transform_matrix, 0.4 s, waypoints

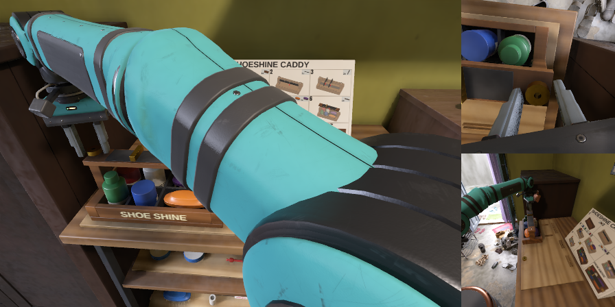R 392 825 963, 0 0 -100, -60 80 0, 41. Camera 98 366 1245, 77 32 -55, 38 -92 -1
matrix: -0.801 -0.599 0.001 0.392 -0.599 0.801 -0.005 0.825 0.002 -0.005 -1.000 0.963; gripper: 0.041

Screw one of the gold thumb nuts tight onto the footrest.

matrix: -0.811 -0.585 0.002 0.392 -0.585 0.811 0.000 0.824 -0.002 -0.001 -1.000 0.963; gripper: 0.001
